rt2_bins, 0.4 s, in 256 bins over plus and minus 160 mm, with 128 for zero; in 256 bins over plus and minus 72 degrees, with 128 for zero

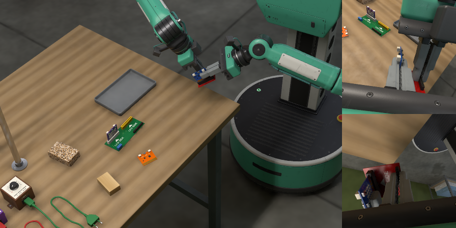R 555 -165 133, -25 43 -87, -86 -50 0, 4. L 591 -138 159, 43 -75 -51, -87 -50 0, 1. Camera 1812 534 1427, -58 -39 -72, -50 86 -6

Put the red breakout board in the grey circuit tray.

0 128 128 128 128 128 128 255 128 129 126 130 132 130 255
